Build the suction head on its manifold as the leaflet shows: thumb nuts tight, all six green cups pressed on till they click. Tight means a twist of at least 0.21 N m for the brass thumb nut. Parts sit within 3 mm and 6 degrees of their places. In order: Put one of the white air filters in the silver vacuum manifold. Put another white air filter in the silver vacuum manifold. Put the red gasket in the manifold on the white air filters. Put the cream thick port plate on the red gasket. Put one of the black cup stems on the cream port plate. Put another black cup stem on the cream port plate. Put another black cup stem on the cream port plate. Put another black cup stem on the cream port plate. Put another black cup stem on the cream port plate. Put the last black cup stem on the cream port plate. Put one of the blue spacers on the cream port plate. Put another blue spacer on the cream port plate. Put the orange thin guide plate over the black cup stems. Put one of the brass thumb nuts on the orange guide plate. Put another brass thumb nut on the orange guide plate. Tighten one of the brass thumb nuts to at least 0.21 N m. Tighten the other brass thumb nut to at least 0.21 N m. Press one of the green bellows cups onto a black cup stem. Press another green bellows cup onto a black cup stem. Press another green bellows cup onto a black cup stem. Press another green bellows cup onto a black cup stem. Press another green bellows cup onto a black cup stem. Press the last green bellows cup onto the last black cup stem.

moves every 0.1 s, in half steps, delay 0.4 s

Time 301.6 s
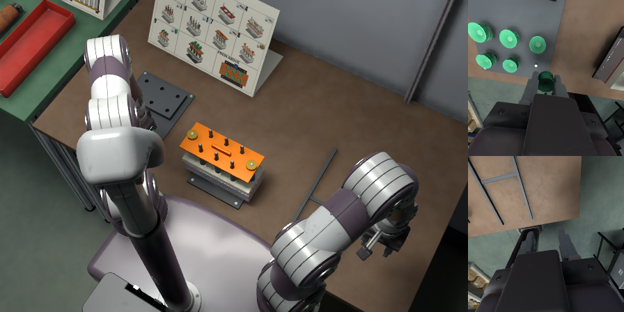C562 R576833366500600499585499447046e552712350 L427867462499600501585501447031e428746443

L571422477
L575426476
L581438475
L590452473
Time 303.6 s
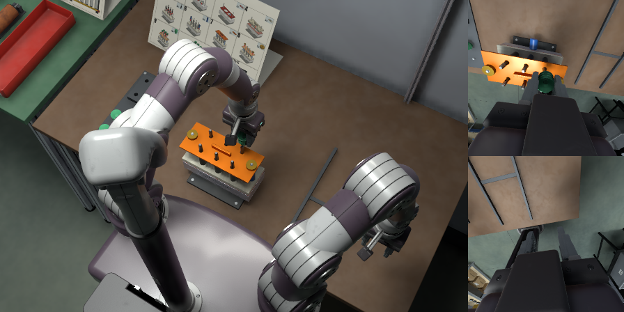C562 R576833366500600499585500447046e552712350 L499834442500600500585500447031e473719414

hold
hold
hold
hold
hold
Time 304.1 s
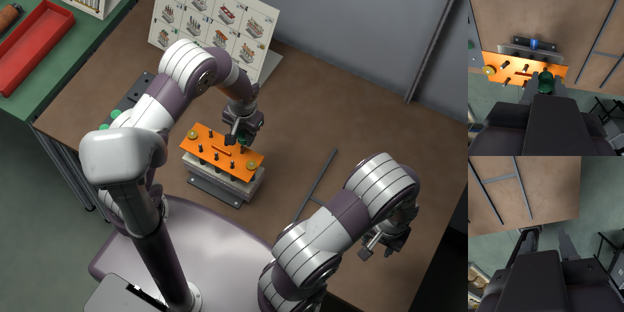C562 R576833366500600499585500447046e552712350 L498834442500600500585500447031e473719415

L497500497
L495502493
L492502490
L492502490
L494504492
L497508495
L498510498
L498510500502500500500
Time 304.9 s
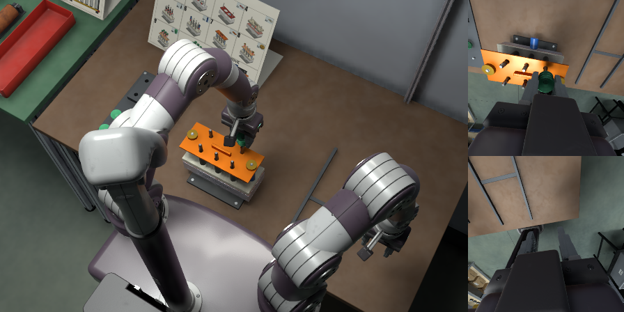C562 R576833366500600499585500447046e552712350 L498835441500600500585500447031e473718414

L498510500
L498510498
L498510500
L496508499
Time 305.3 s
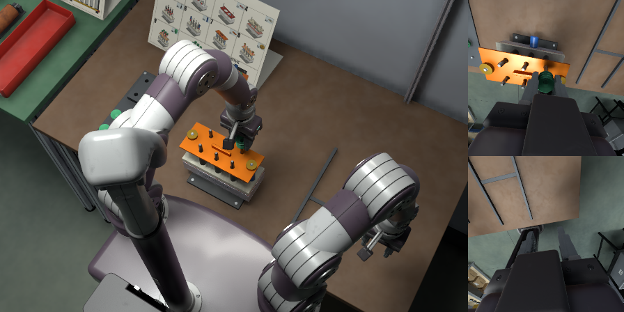C562 R576833366500600499585500447046e552712350 L497837440500600500585500447031e474719415

L496504499
hold
hold
L498498500
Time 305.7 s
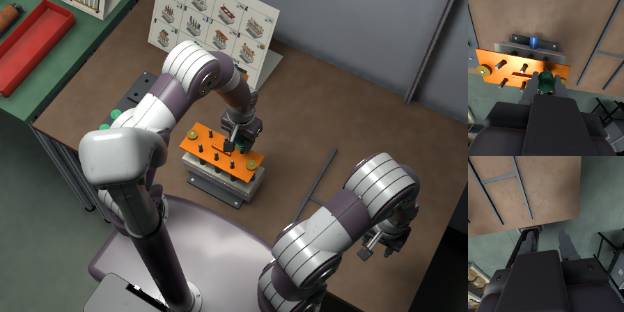C562 R576833366500600499585500447046e552712350 L497839440500600501585500447031e475721416

hold
hold
hold
L498498498500500500515
L498498498500500500508
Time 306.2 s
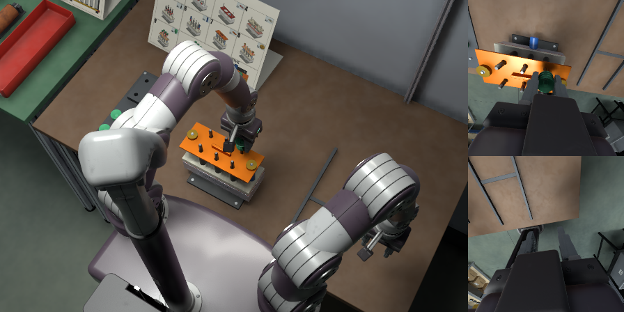C562 R576833366500600499585500447046e552712350 L497839440500600501585500447031e475721416

hold
hold
hold
hold
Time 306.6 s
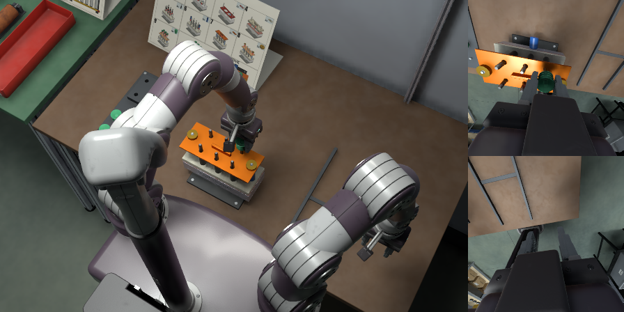C562 R576833366500600499585500447046e552712350 L497839440500600501585500447046e475721416

L496494499
L496472499
L492450500
L465452511500500498500
L432472522
L409498531
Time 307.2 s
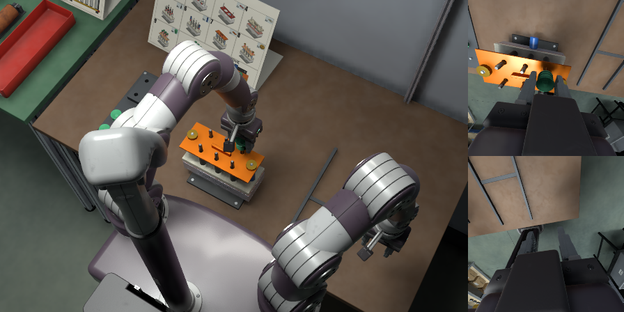C562 R576833366500600499585500447046e552712350 L497838440500600501585501447039e474719415

L398518535
L394530536500500502500
L396534536
L396536534
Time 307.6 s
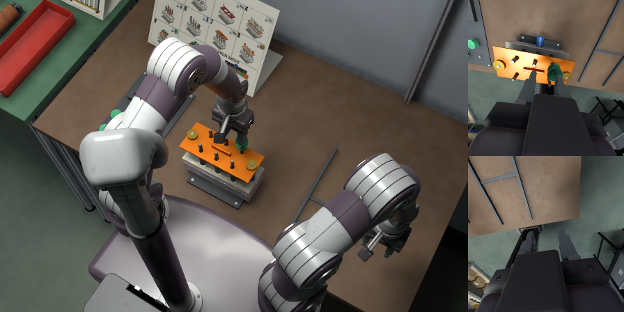C562 R576833365500600499585500447046e552712350 L488830443501600501585500447039e464714415

L396538532
L396542532
L398548533
L403556531
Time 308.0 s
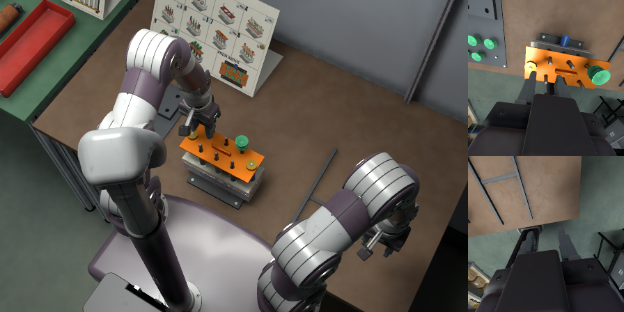C562 R576833366500600499585500447046e552712350 L469836450501600500585499447039e456717421

L407560530
L409564529
L409566529502500502500
L410566527
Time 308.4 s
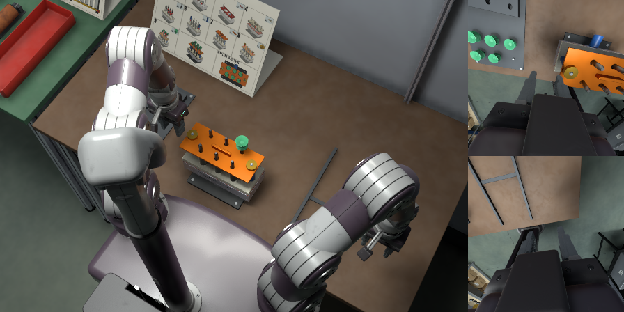C562 R576833366500600499585500447046e552712350 L445846459501600500585499447039e441727433

L412566527
L416564526
L421560525
L436546519
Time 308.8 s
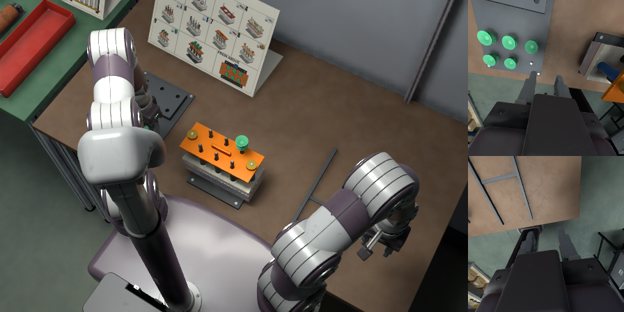C562 R576833366500600499585500447046e552712350 L426860465501600500585499447039e427740441

L456532513
L476516505
hold
hold
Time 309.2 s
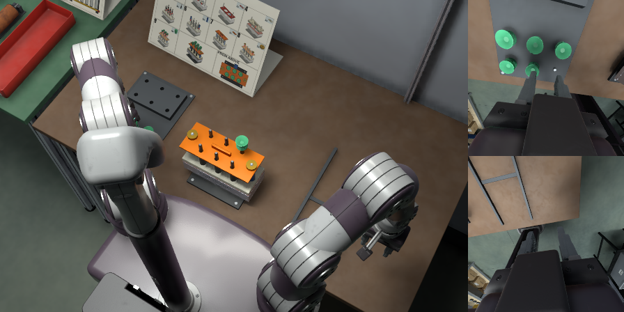C562 R576833366500600499585500447046e552712350 L411872471501600499585499447039e418751444

hold
L500498498500500500500
hold
hold
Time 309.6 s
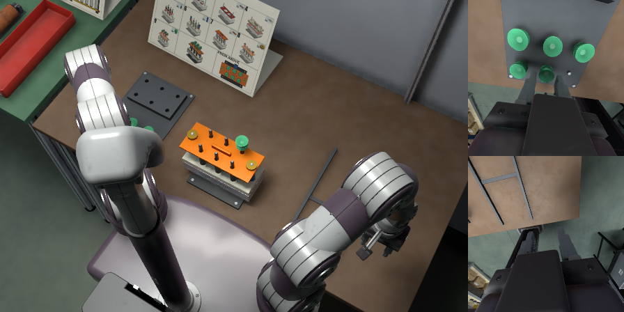C562 R576833366500600499585500447046e552712350 L405877473500600500585500447039e414757445

hold
hold
L503498497
hold
hold
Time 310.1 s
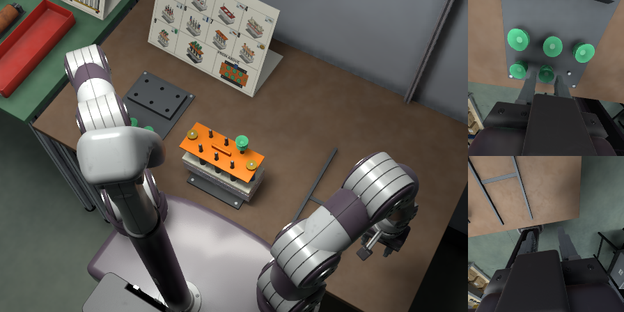C562 R576833366500600499585500447046e552712350 L405877473500600500585500447039e414757445

hold
L501504496500500500506
L501512496
L501526496
L500534498
L500530498
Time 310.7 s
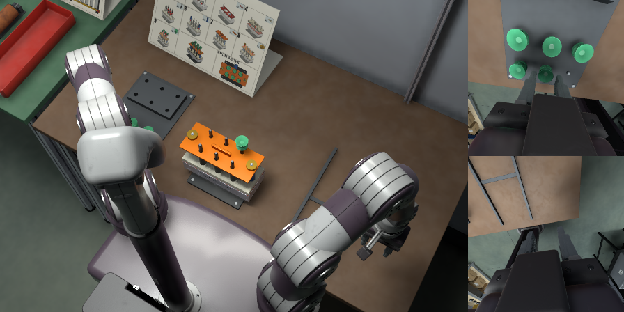C562 R576833366500600499585500447046e552712350 L405877473500600500585500447039e415757445

L500520498
hold
hold
hold
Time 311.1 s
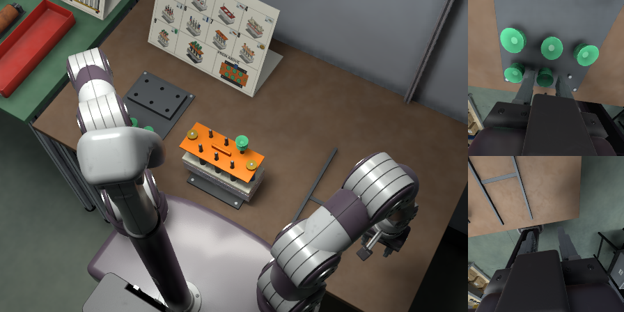C562 R576833366500600499585500447046e552712350 L405883472500600500585500447045e414763446

hold
L500498498500500500460
L500498498500500500460
L501500496500500500469
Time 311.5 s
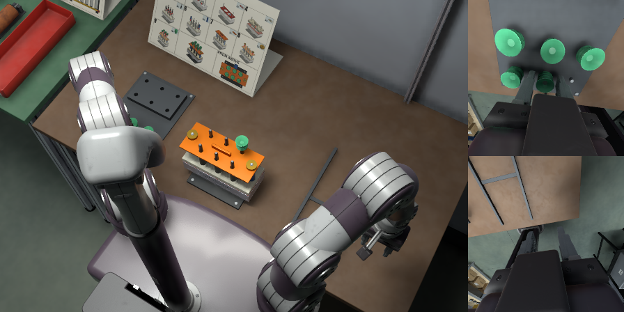C562 R576833366500600499585500447046e552712350 L405885472500600500585500447045e414764446

hold
hold
hold
L501496496
L501484496
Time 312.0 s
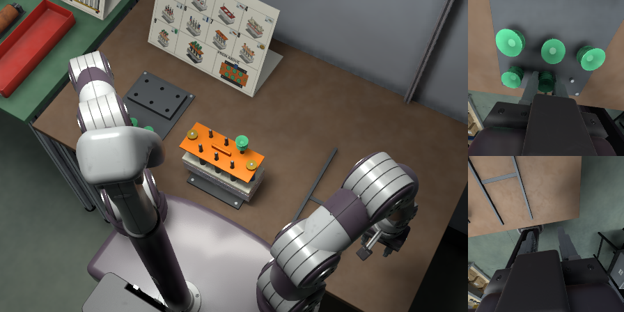C562 R576833366500600499585500447046e552712350 L405885473500600500585500447031e414764446

L505464495
L525440489
L551424483
L573422477
L583428476
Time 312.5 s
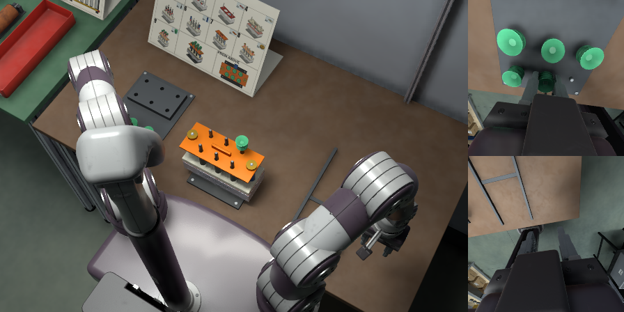C562 R575833366500600499585499447046e552712350 L405883473500600500585500447031e414763446

L588430475
L588430475
L588428473
L588428473
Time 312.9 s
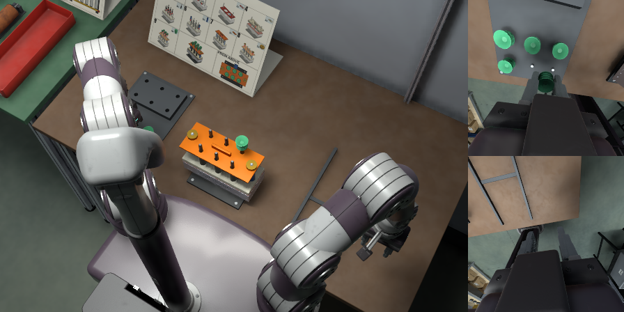C562 R576833366500600499585500447046e552712350 L419866468499600501585501447031e425745442

L588428473
L590430473
L592434474
L594440472
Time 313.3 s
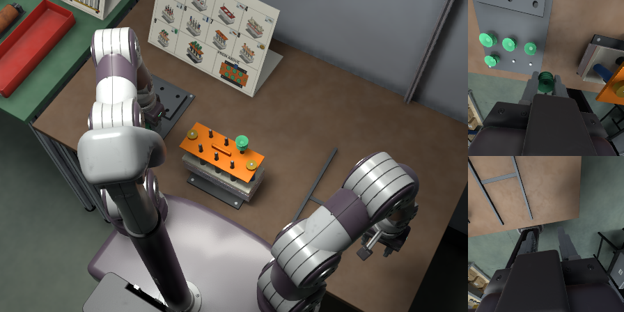C562 R576833366500600499585499447046e552712350 L438851463499600501585501447031e438730436

L599452471
L605460470
L607466469
L604472468
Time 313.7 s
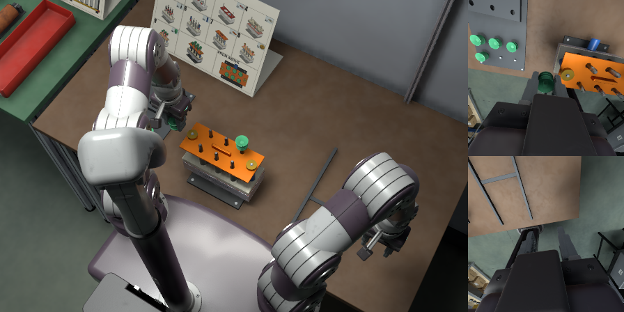C562 R576833366500600499585500447046e552712350 L457838457499600501585501447031e450719426

L588490473
L564508480
L535518489
L511520496
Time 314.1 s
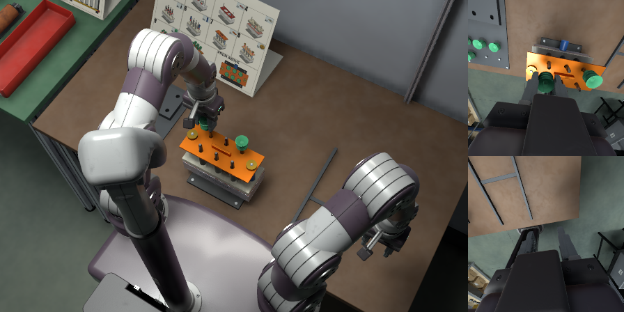C562 R576833366500600499585500447046e552712350 L479831451499600501585501447031e461715418

L500512500
hold
hold
L498500498
